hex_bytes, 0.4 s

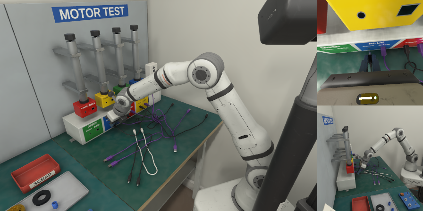R -233 563 809, -41 85 33, 63 0 77, 11. Base. Camera 616, 0 49 87, 100 0 0

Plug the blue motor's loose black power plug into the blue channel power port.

86D7F682E7FF7A6800FF9800800800
